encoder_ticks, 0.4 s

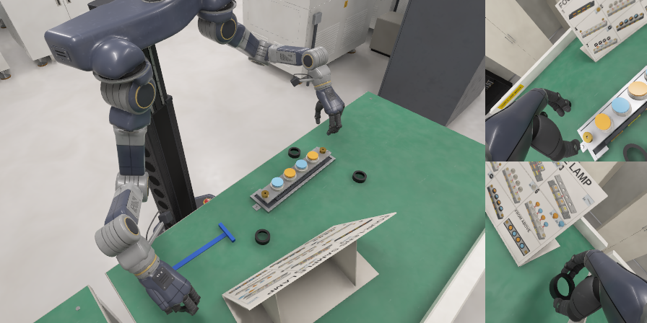R joints 91 20 -39 100 38 -86 -37, 368 -485 134, 1 -1 -100, 100 -9 2, 41, tips 15 19 124, 24 76 125, 5 75 125, -10 42 56, -21 41 51. L joints 72 51 -81 104 57 -69 -8, 479 241 172, -1 1 -100, -86 50 1, 51, tips 15 -14 124, 24 -80 125, 6 -80 125, -10 -40 66, -21 -39 60. Torso joints 659. Base. Camera 653 -660 906, -35 60 -72, 88 47 -3
3079,2280,1600,3191,2480,1074,1628,41,15,19,124,24,76,125,5,75,125,-10,42,56,-21,41,51,2869,2627,1132,3227,2701,1257,1959,51,15,-14,124,24,-80,125,6,-80,125,-10,-40,66,-21,-39,60,659,0,0,2048

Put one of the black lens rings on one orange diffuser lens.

3027,2103,1562,3357,2330,1058,1689,27,17,52,114,22,58,121,5,59,120,-10,42,57,-21,41,52,2870,2627,1132,3228,2701,1257,1959,51,15,-15,124,24,-80,125,6,-80,125,-10,-40,66,-21,-39,60,659,0,0,2048
